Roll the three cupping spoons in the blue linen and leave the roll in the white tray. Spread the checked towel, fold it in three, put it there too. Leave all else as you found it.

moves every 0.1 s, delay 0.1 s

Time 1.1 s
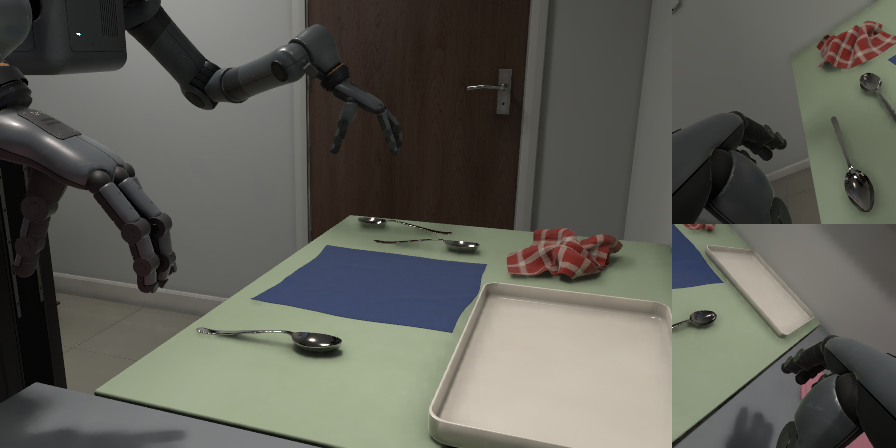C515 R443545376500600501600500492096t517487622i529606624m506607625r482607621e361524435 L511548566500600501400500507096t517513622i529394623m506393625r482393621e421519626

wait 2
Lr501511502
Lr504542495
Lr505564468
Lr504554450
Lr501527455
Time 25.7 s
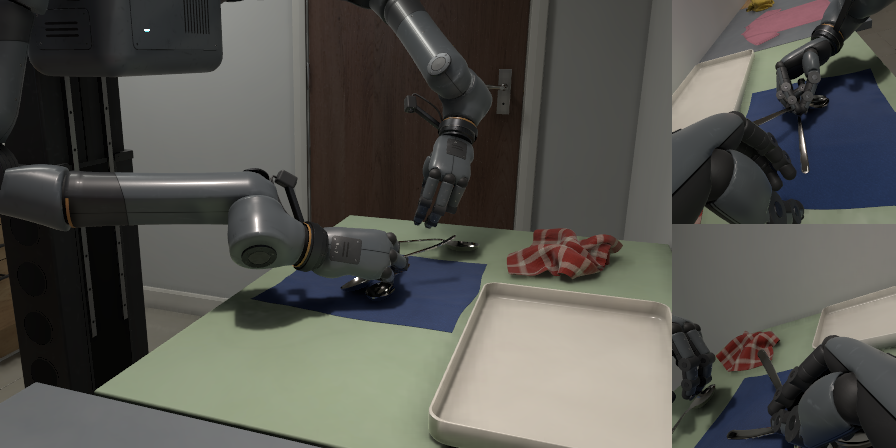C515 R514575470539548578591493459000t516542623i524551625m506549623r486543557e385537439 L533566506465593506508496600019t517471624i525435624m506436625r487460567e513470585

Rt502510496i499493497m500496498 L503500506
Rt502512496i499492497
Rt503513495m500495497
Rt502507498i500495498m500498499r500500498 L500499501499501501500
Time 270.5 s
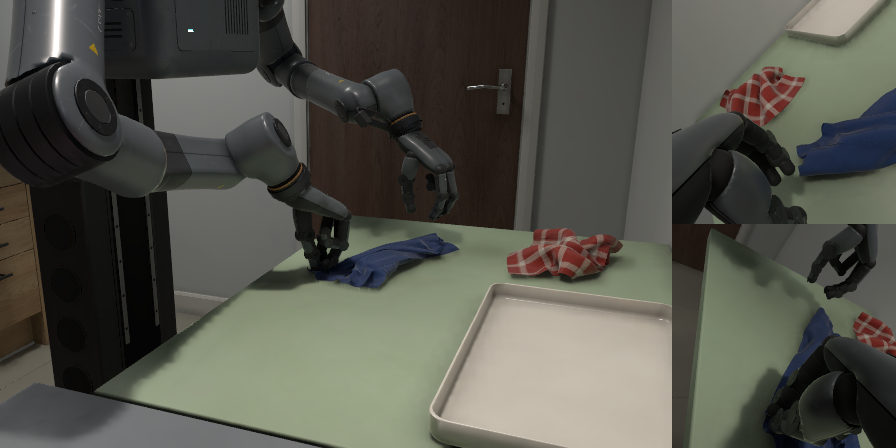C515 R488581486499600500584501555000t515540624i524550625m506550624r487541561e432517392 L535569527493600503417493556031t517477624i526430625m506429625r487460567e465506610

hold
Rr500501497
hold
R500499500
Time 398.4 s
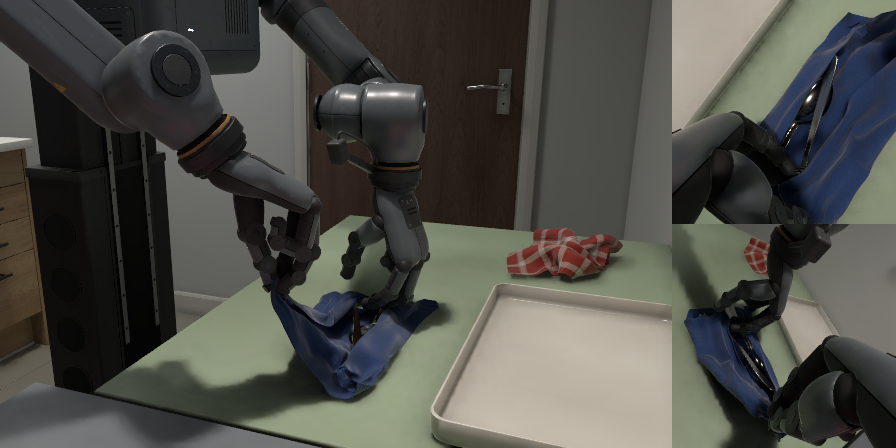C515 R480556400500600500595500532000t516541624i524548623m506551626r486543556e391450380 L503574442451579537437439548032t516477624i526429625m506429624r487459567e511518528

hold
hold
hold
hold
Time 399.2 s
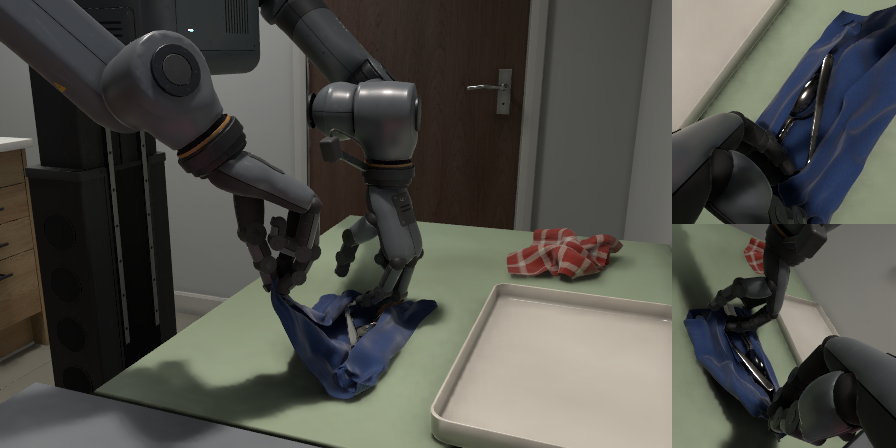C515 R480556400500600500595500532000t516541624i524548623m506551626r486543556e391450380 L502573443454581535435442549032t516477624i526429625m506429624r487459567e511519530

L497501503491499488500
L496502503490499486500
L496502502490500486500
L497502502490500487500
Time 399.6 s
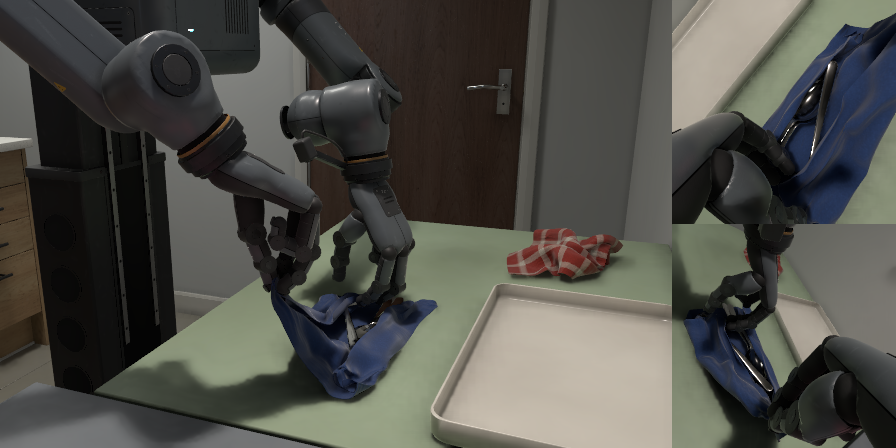C515 R480556400500600500595500532000t516541624i524548623m506551626r486543556e391450380 L502575444470593523426462555032t516477624i526429625m506429624r487459567e511521537

L497502503491500487500
L497502502493500490500
L498501502495500493500
hold
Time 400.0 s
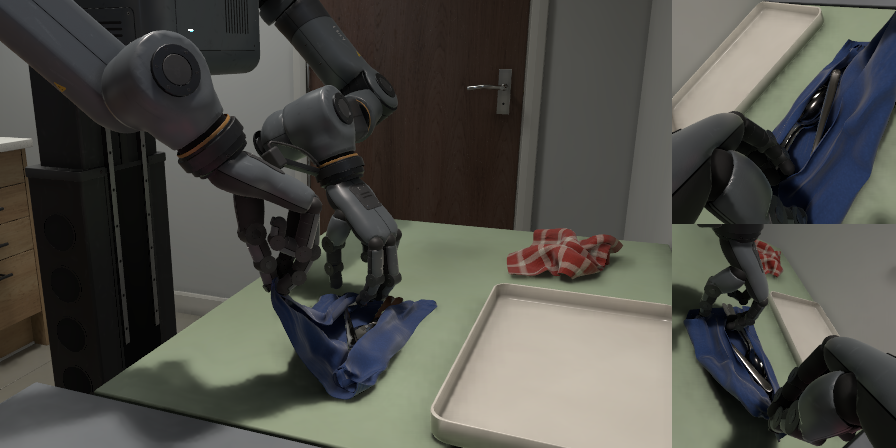C515 R480556400500600500595500532000t516541624i524548623m506551626r486543556e391450380 L501575444485598512421481559032t516477624i526429625m506429624r487459567e510523542

hold
hold
hold
L501500499t500493500i499506500m500505500
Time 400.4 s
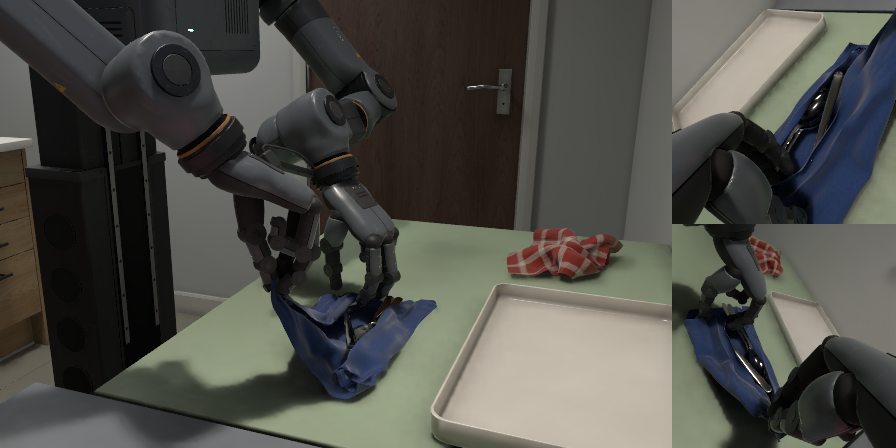C515 R480556400500600500595500532000t516541624i524548623m506551626r486543556e391450380 L501575444488599510421484559032t516477624i526429625m506429624r487459567e509523543

L502500498
L502500498t500493500i499506500e504497499
L502500498t500495500i499506500m500505500
L503500498t500495500i499506500m500505500
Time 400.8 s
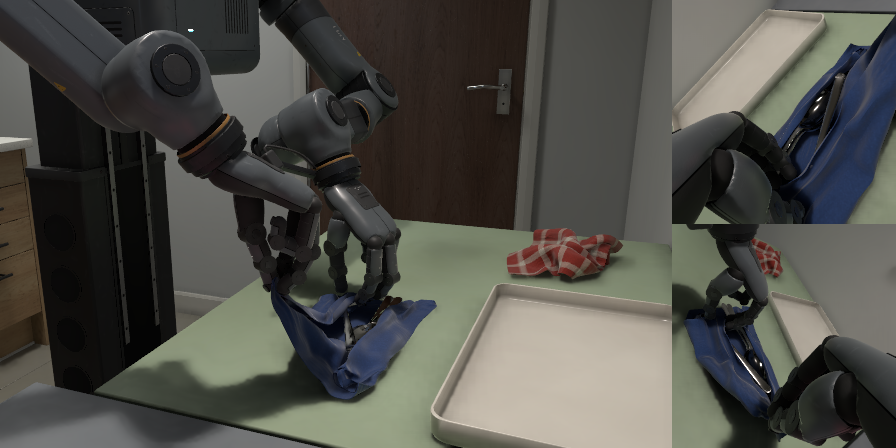C515 R480556400500600500595500532000t516541624i524548623m506551626r486543556e391450380 L501576443488599510421484559020t517471624i525435625m506434624r487459567e510522542

L503500498t500495500i499506500
L502500499t500495500i499507500m500505500
L502500499t500495500i499507500m500505500
L502500498t500495500i499507499m500505500
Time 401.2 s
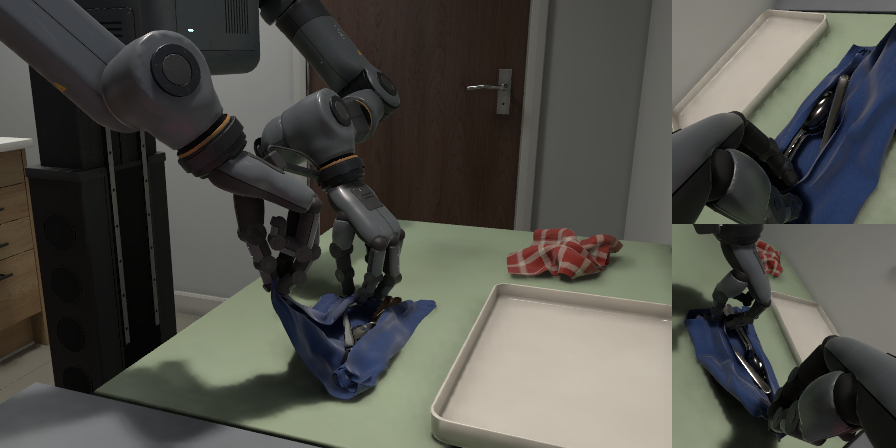C515 R480556400500600500595500532000t516541624i524548623m506551626r486543556e391450380 L503576443488599510421484559007t517465624i524443625m506439625r487459567e511522541

L502500498t500495500i499507499m500505500
L502500499t500495500i499506499m500505500
L502500499t500494500m500505500
Lt501492499m500505500
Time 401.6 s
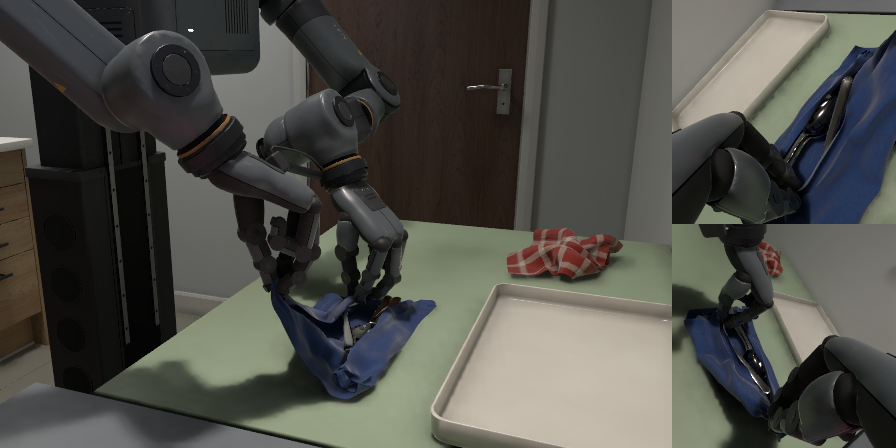C515 R480556400500600500595500532000t516541624i524548623m506551626r486543556e391450380 L504576442488599510421484559000t516462625i524448625m506446625r487459567e511522541

Lt501492499m500505500
Lt501496499i500503499m500506500
Lt502490497i500506498m500503498
Lt502484495i499508497m500505496r500500497
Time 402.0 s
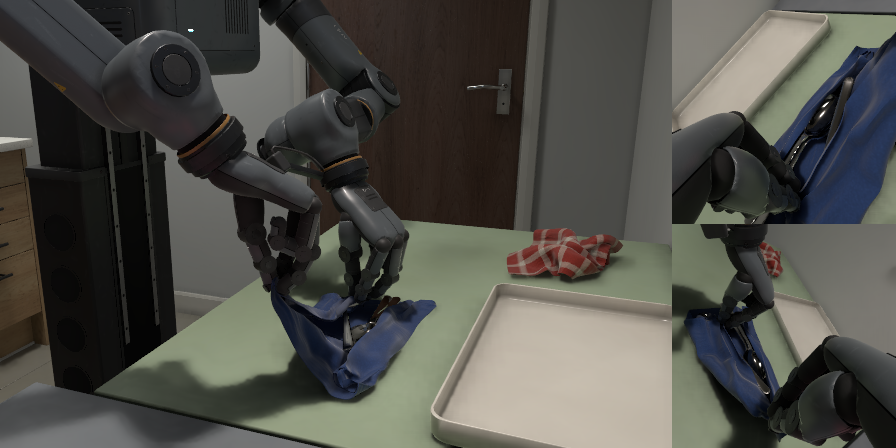C515 R480556400500600500595500532000t516541624i524548623m506551626r486543556e391450380 L504576442488599510421484559000t516462625i524449625m506449626r487459567e511522540

Lt503478493i499510496m500507495
Lr500500497
Lr500500497
Lr500500497
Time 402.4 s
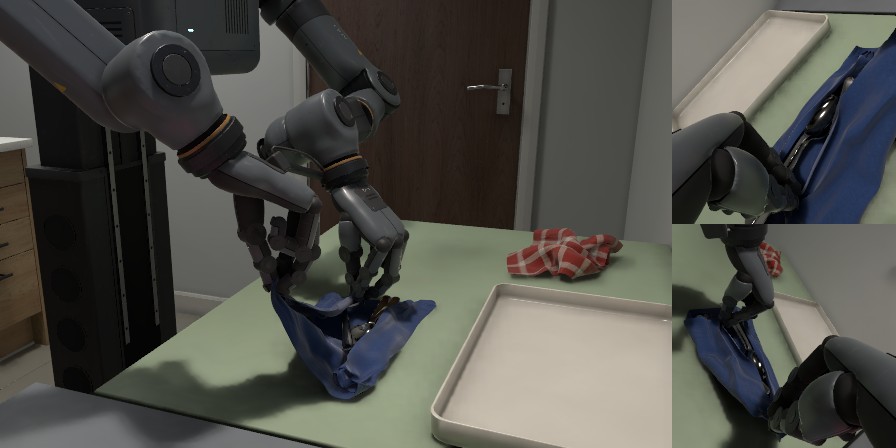C515 R480556400500600500595500532000t516541624i524548623m506551626r486543556e391450380 L504576442488599510421484559000t515460625i523453624m506449625r487459563e511522540

hold
L500499500r500500497
L498496501
L497493501r500499497
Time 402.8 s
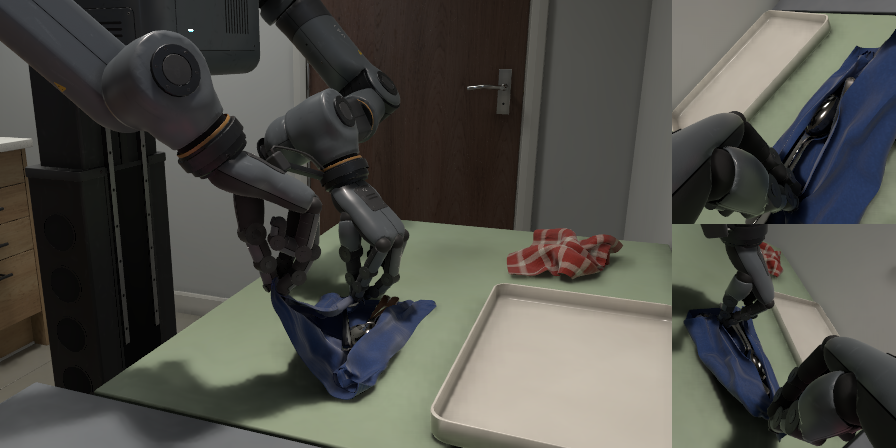C515 R480556400500600500595500532000t516541624i524548623m506551626r486543556e391450380 L503575442488599510421484559000t515460625i523453624m506449625r487459560e511522541

L496491502
L496489502r500499498
L497490502r500499498
L497492501
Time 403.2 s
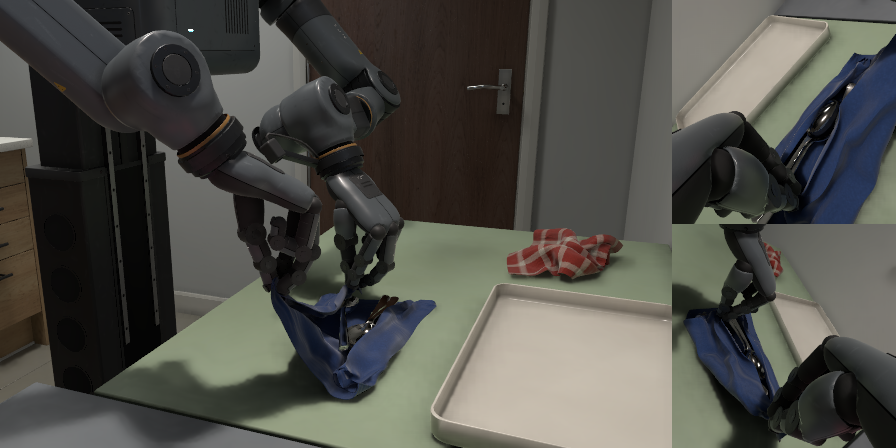C515 R480556400500600500595500532000t516541624i524548623m506551626r486543556e391450380 L502571443488599510421484559000t515460625i523453624m506449625r487458557e511521541

L498496501r500499499
L499498500
hold
hold
hold
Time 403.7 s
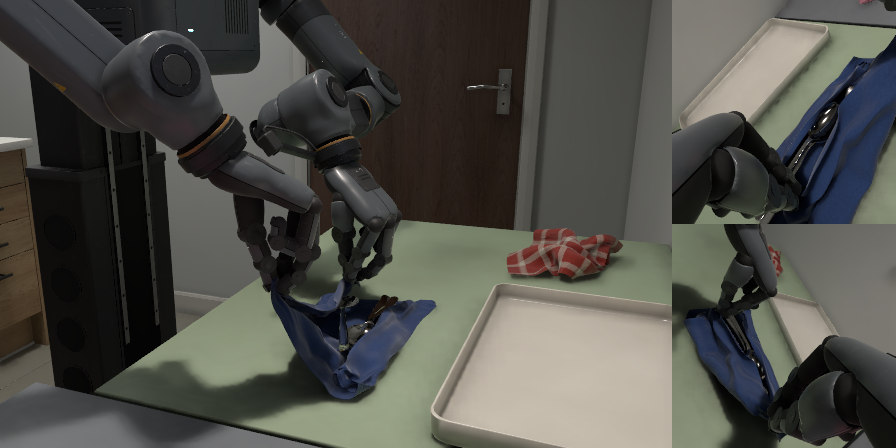C515 R480556400500600500595500532000t516541624i524548623m506551626r486543556e391450380 L501570443488599510421484559000t515460625i523453624m506449625r486457556e511521541

hold
hold
hold
hold
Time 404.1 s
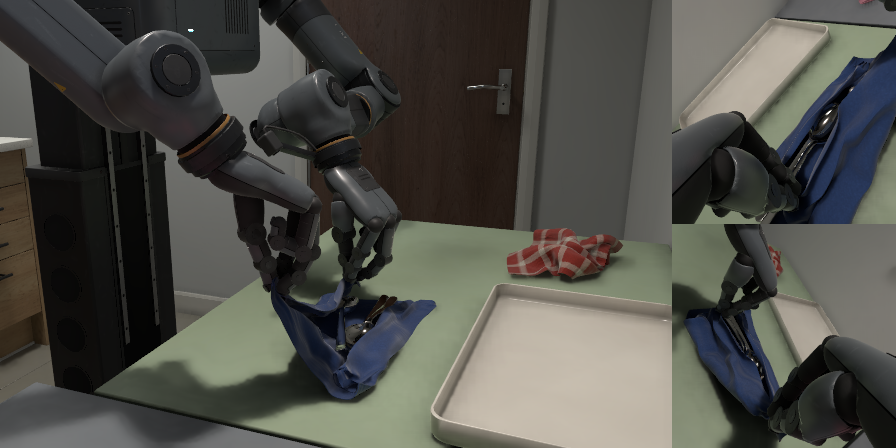C515 R480556400500600500595500532000t516541624i524548623m506551626r486543556e391450380 L501570443488599510421484559000t515460625i523453624m506449625r486457556e511521541

hold
hold
hold
hold
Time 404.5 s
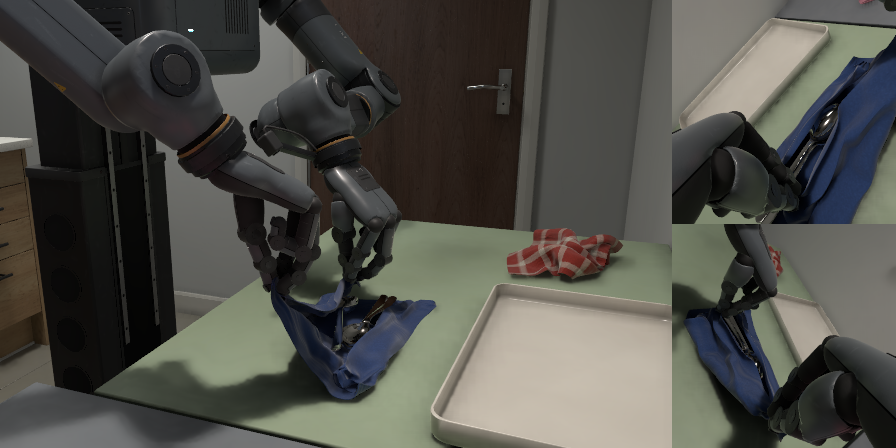C515 R480556400500600500595500532000t516541624i524548623m506551626r486543556e391450380 L501570443488599510421484559000t515460625i523453624m506449625r486457556e511521541

hold
hold
R499501501 L499499501499501500500
R495503503500501500500 L495495506498503499500
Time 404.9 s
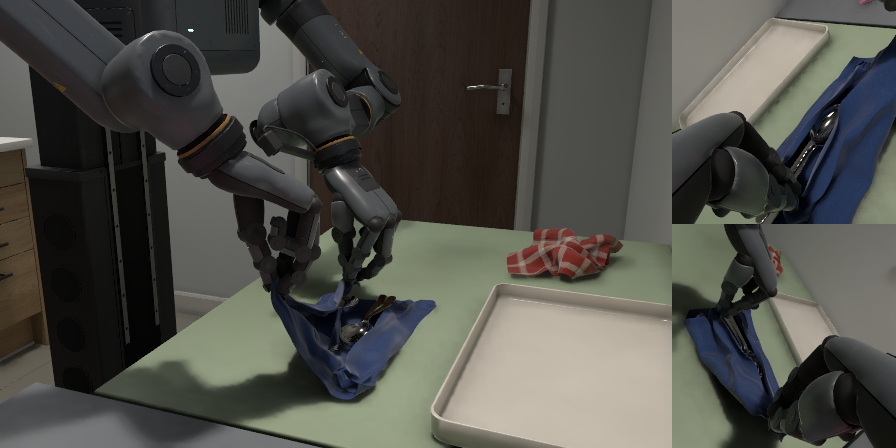C515 R480556400500600500595500532000t516541624i524548623m506551626r486543556e391450380 L501570443488599510421484559000t515460625i523453624m506449625r486457556e511521541

R491505505500503500500 L490491511497504498500
R487507508500505500500 L486489515497506498500
R485509509500506500500 L484489517496507498500e504496519
R485511509500506501500e474525509 L483492518497507498500
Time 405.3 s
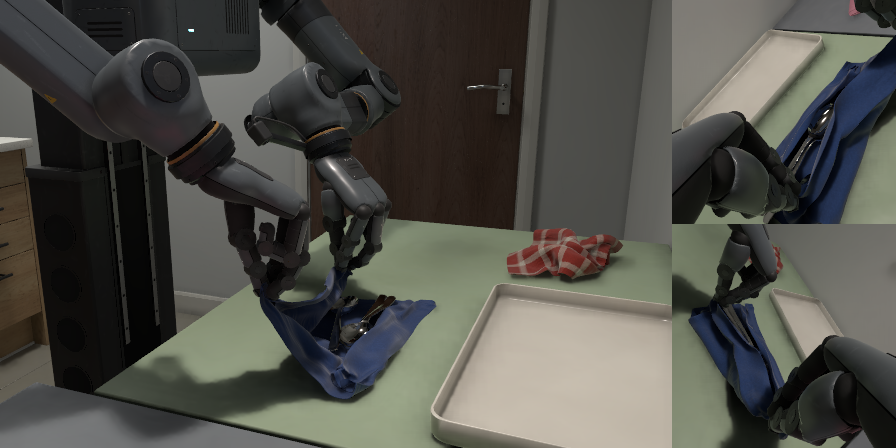C515 R475559403500600500596500527000t516541624i524548623m506551626r486543556e383457382 L497566448491599506425489566000t514460625i523453624m506449625r486457556e512521549

R486513509501505501500 L483496519498507499500
R488514509501505502500 L482502518499506500500
R489515507501505503500 L482507517499506501500
R490515506501505503500 L483510516500505501500
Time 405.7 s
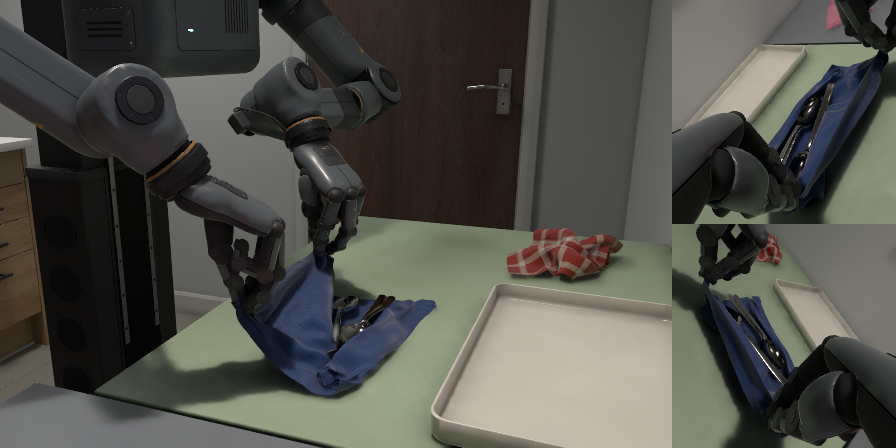C515 R470565407497600501598502519000t516541624i524548623m506551626r486543556e375466386 L489565456493600503432493573000t514460625i523453624m506449625r486457556e512520557

R491516505501505503500 L484511515500504502500
R493516504500504503500 L486513513500504502500
R494515504500503502500 L488514511500503501500
R495514503501503502500 L490515508501502500500e498500505
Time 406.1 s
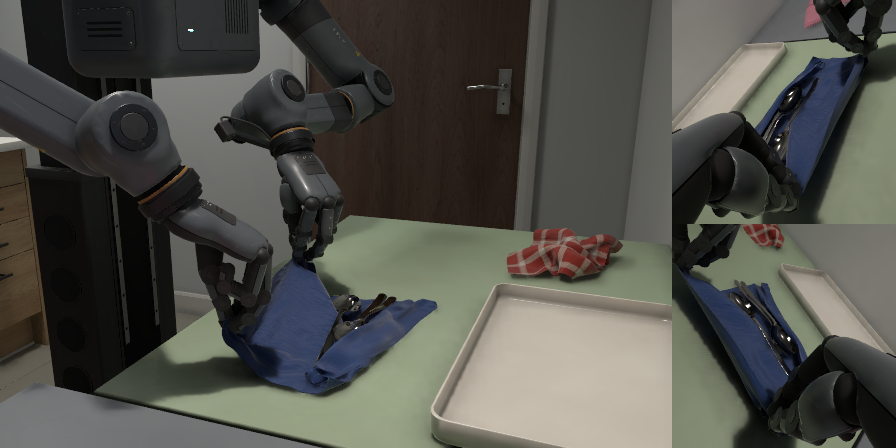C515 R466571410493600503599506513000t517541624i524548623m506551626r486543556e372475389 L482570462491600503437492577000t514460625i523453624m506449625r486457556e509521562

R495513502501502502500 L491515506501502500500e499500503
R496512501500502502500 L493515505500502500500
R497510500 L495513505500502500500
R498505499500501501500 L497508504
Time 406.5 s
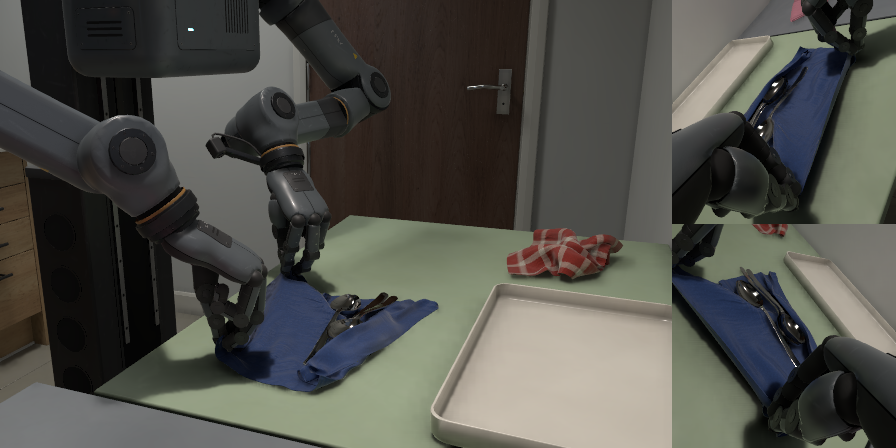C515 R464577411491599504599509509000t517541624i524548623m506551626r486543556e371480390 L479576464491600504439491579000t514460625i524453624m506449625r486457556e508521564

R499502499
hold
hold
R499502499499500498500 L500502500500500498500
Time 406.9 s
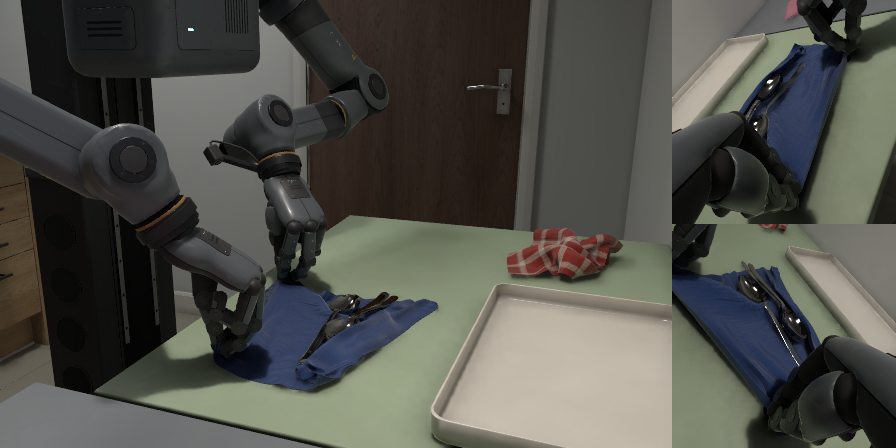C515 R464578411490599505599510509000t517541624i524548623m506551626r486543556e371480390 L478577465491600504440491580000t514460625i524453624m506449625r486457556e508522564

R498504500498500496500 L498504499499500496500
R498504501498500496500 L497505498498500496500
R498504500498500496500 L497505498498500496500
R499503500
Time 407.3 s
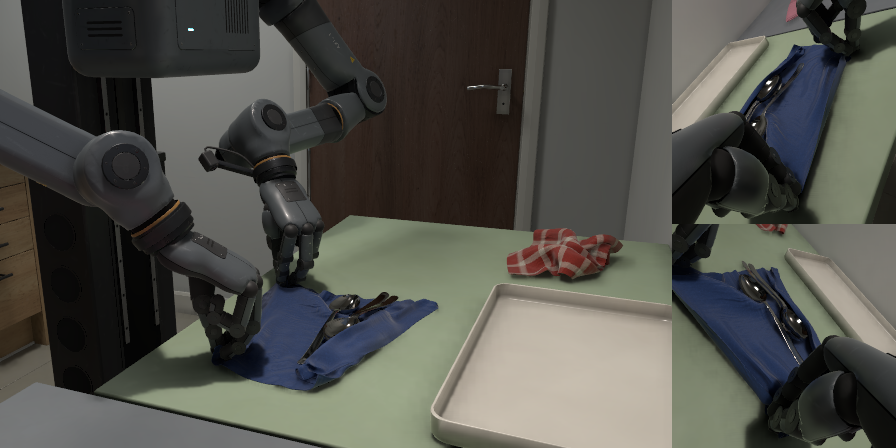C515 R463580412495600503599505509000t517541624i524548623m506551626r486543556e367484395 L477579464496600502440496580000t514460625i523453624m506449625r486457556e506523563

R500501500499500499500
hold
L500500500
hold
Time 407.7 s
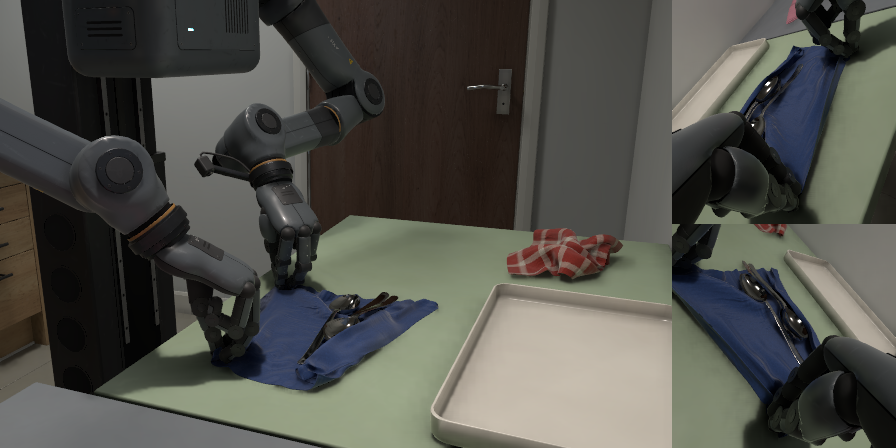C515 R463580412497600501600503509000t517541624i524548623m506551626r486543556e366485396 L477580464497600501440497580000t514460625i523453624m506449625r486457556e506523563

Rt506540478i499485492m500479486 Li500506498m500507497
Rt504528486i499493496m500487491r500499502 Lt503488496i500498500m500501498r500501503
Rt501504496i501508500m500504497r500499505 Lt502503499i501492501m500491500r500503506
Rt500486499i501515501m500515498r500498509 Lt502513499i502482500m500485499r500501507
Rt500482500i502517501m500516499r500499508 Lt501518499i502483501m500485500r500501508
Rt500481501i501515501m500515500 Lt501514500i501486500m500490500
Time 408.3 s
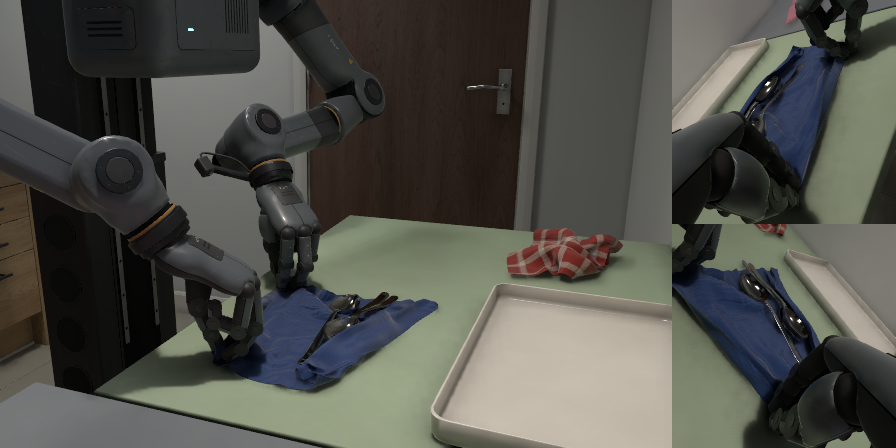C515 R463580412496600501600503509005t517538623i525558624m506559624r487541563e366485396 L477580464497600501440497580008t517465624i525441625m506438624r487459562e506523563

Rt500491500i501507500m500506500r500500503 Li501494500
Rt500498500i500502500m500501500 Lt500502500
Rt500501500
hold
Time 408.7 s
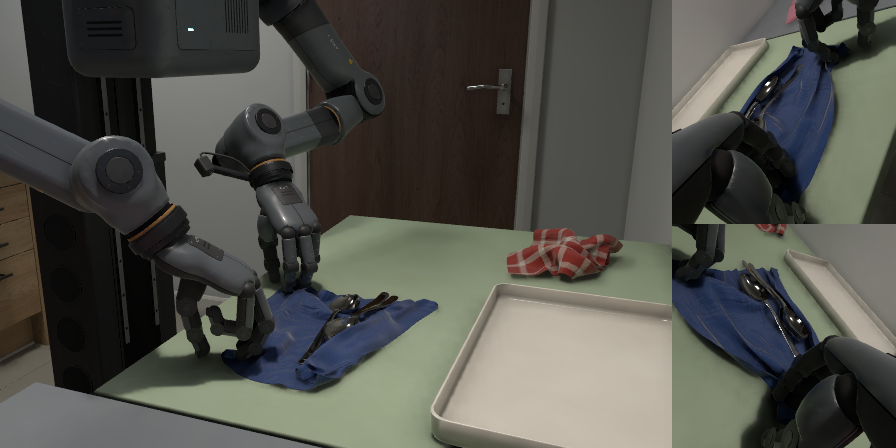C515 R463580412496600501600503509027t517525623i525568624m506569624r487541567e366485396 L477580464497600501440497580027t517475624i525432625m506431624r487459567e506523563

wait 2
R500499500 L500499500
R499493499 L500494501
R499486497 L502487501
R504479490500500499500 L508480497500498499500
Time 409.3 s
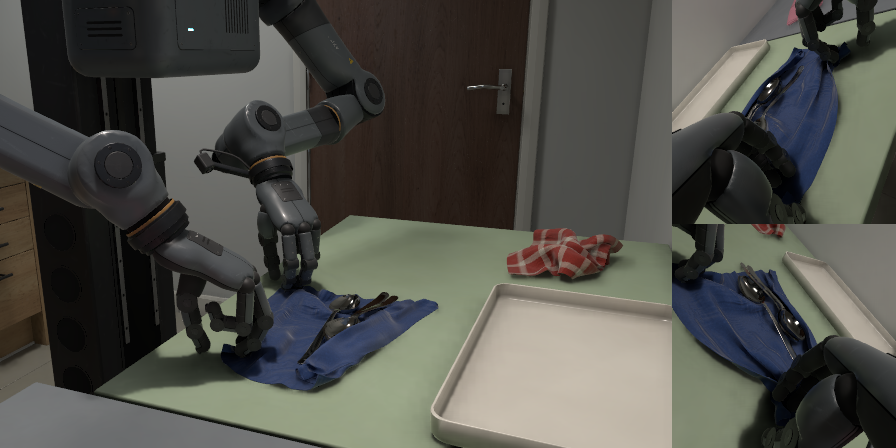C515 R463577411497600501600503509027t517525623i525568624m506568624r487541567e366481395 L477577464497600501440497580027t517475624i525432625m506431624r487459567e506523563

R511474483 L516475490500496499500e509497490
R522474475499500498500 L527475480500494498500e511496483
R532478469499499498500 L535478473499492498500e510497478
R539488468500498499500 L538486468499490499500e507499474
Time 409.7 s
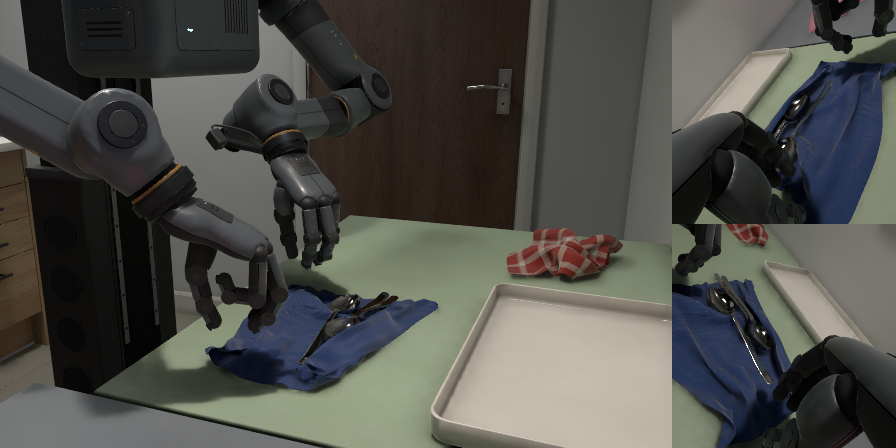C515 R472566400499600500600501509027t517525623i525568624m506568624r487541567e374470387 L488566456500600500433500574027t517475624i525432625m506431624r487459567e510521557

R541497470500498500500 L539494466500489499500e505500471
R535500476 L540499466500489499500e503499469
R524500484499499499500 L537501467500489499500e502499470
R512499493 L528501474499491500500
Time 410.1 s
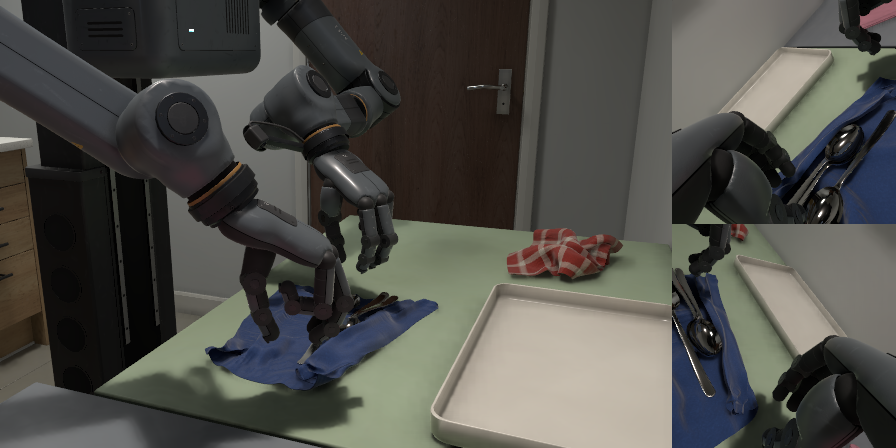C515 R486566390499600501599501511027t517525623i525568624m506568624r487541567e386468379 L503565443500600501423500563027t517475624i525431625m506431624r487459567e511521547

R503499498 L519501483499494500500
R499500501500500500500 L510501492
L503500498
hold
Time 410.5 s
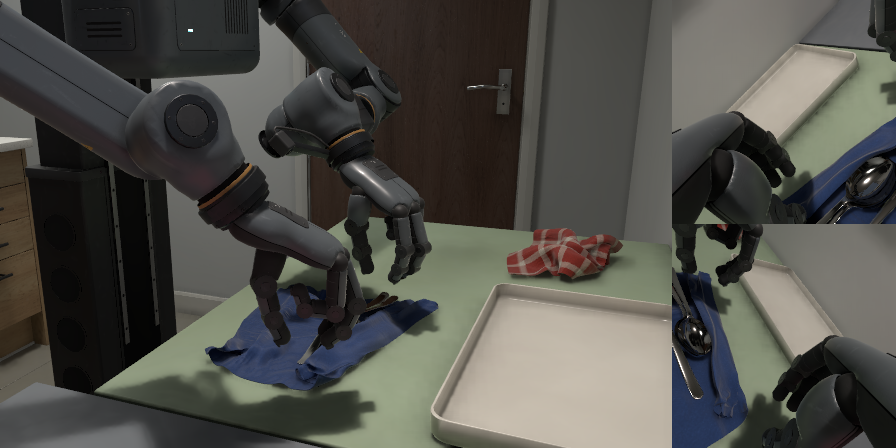C515 R487566389500600500599500512027t517525623i525568624m506568624r487541567e389469378 L510566436500600500418500557027t517475624i525431625m506431624r487459567e511521539

hold
L495504500500497500500t500497500i500503500m500502500
L490509498500495500500t500495500i499505500m500505500
L485514496500493499500t500495500i499505500
L484516496500491499500t500499500i500501500m500501500
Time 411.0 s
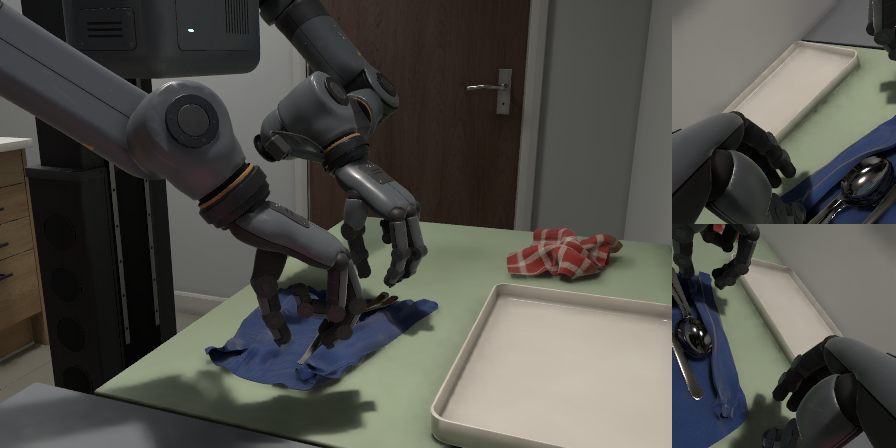C515 R487566389500600500599500512027t517525623i525568624m506568624r487541567e388469378 L508568436500600500415500553021t517472624i525435625m506434624r487459567e508524536

L485514497500492500500t500496499i500503499m500502499r500500499
L489510498500494500500t500499500i500501500m500502500r500501500
Lt500497499i500503499
L499501500t501493498i500504499m500503499r500500498
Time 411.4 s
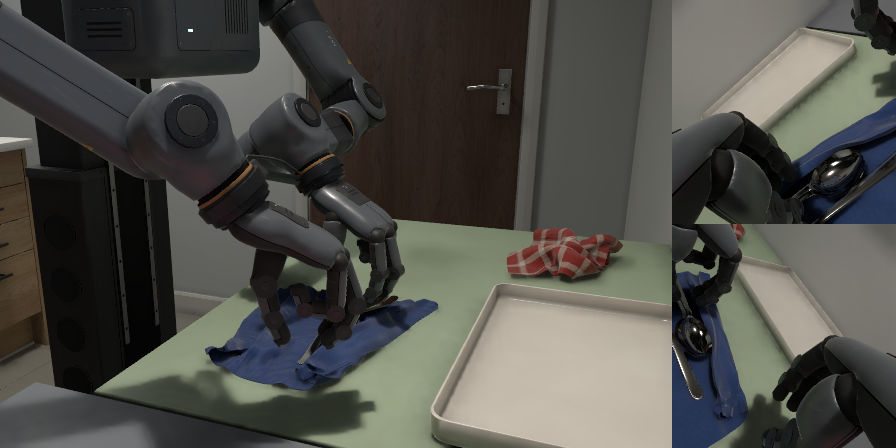C515 R487566389500600500599500512027t517525623i525568624m506568624r487541567e388469378 L502574434501600500410501544015t517469623i525437624m506437624r487460566e503526533

Lt500500501i500500501m500500501r500500501
Lt500499500i500501500m500501500r500499500
Lt500499500m500501500r500500499
Lt500499499i500500499m500501499r500500499
Lt500503500i500497500m500498500r500501500
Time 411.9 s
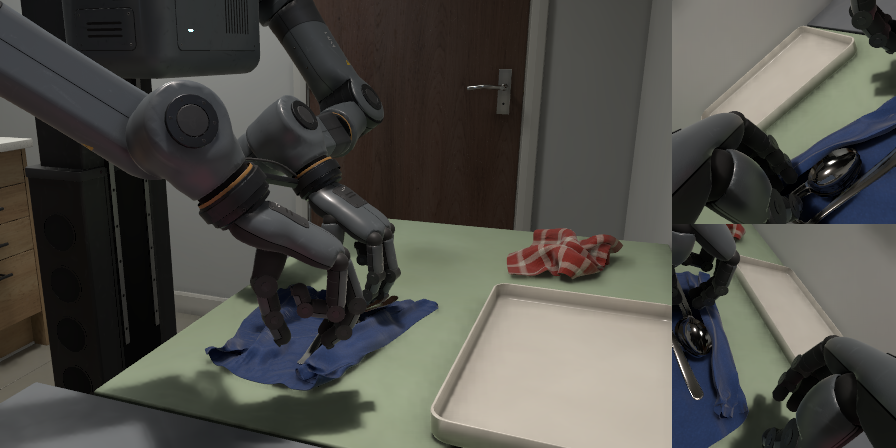C515 R487566389500600500599500512027t517525623i525568624m506568624r487541567e388469378 L502574434501600500410501544010t517466623i525440624m506439624r487460565e503526533

Lt499507501i500495501m500496501r500500502
Lm500496501
hold
Li500499500
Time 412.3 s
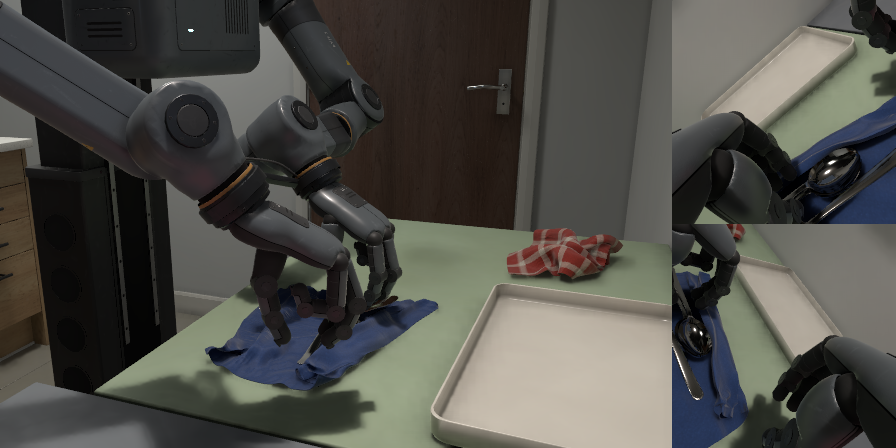C515 R487566389500600500599500512027t517525623i525568624m506568624r487541567e388469378 L502574434501600500410501544020t516472623i525435625m506435625r487460567e503526533

L500503500
L500506500
L499507500
L499507500e501499499
L500507500
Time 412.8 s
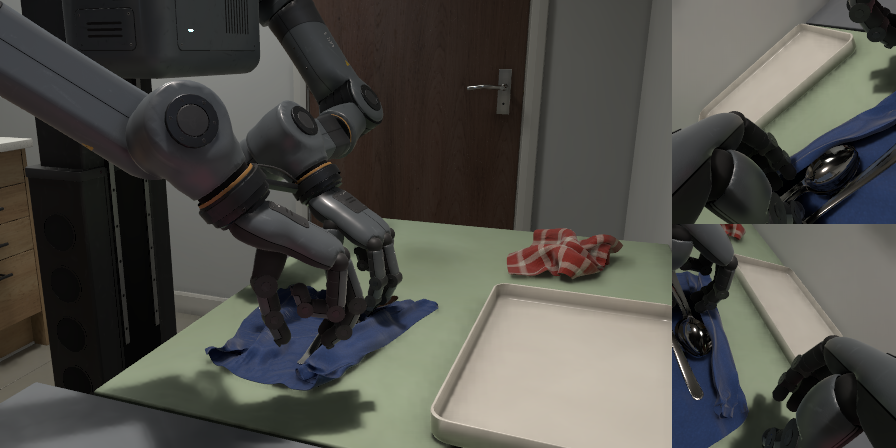C515 R487566389500600500599500512027t517525623i525568624m506568624r487541567e388469378 L502576434501600500410501544021t516472623i525435625m506435625r487460567e503526533

L501507500
L500506500
L499505500
hold
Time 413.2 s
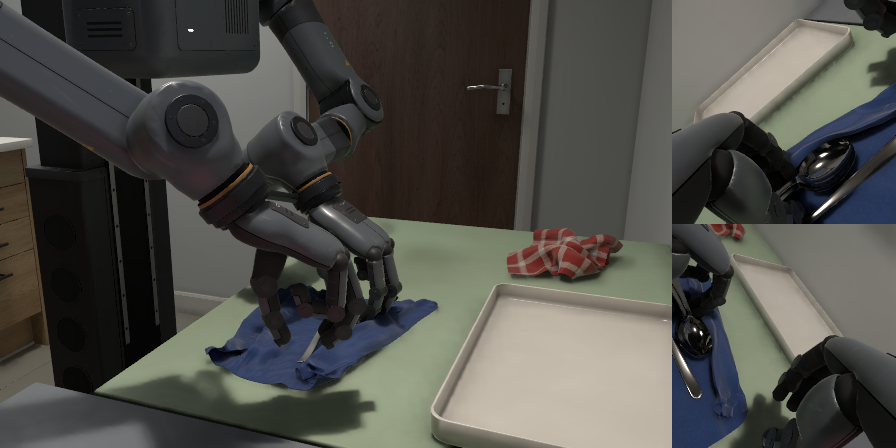C515 R487566389500600500599500512027t517525623i525568624m506568624r487541567e388469378 L502579434501600500410501544021t516472623i525435625m506435625r487460567e502527533

L500501500
hold
hold
Lt500497500i500503500m500503500
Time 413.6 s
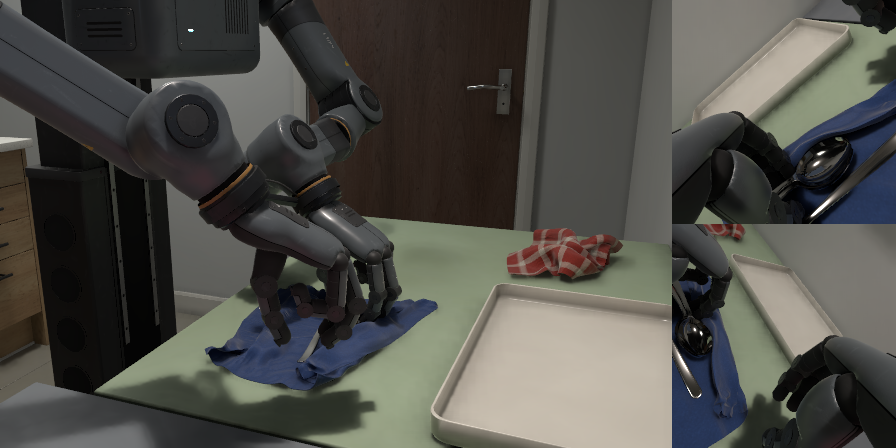C515 R487566389500600500599500512027t517525623i525568624m506568624r487541567e388469378 L502580434501600500410501544021t516472623i525435625m506435625r487460567e502527533

Lt500495500i500505500m500506500
hold
Lt500496500i499505500m500506500
Lt500496500i499505500m500506500
